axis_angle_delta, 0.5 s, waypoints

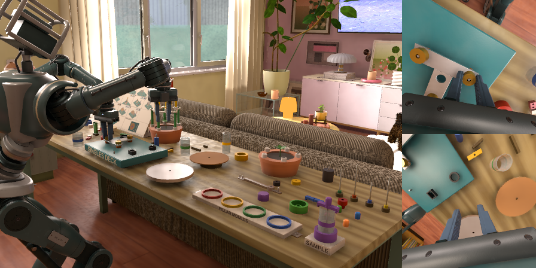R 471 -208 187, 0 0 -100, 91 -42 -1, 33. L 384 81 70, 0 0 -100, -20 98 0, 24. Base. Camera -544 -1476 562, 67 69 -26, 72 -70 0

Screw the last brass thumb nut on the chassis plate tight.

right position: 0.0 0.0 0.0
left position: 0.0 0.0 0.0; rotation: 0.00 0.00 -1.00 36.6; gripper: 1.6
base: 0.0 0.0 0.0
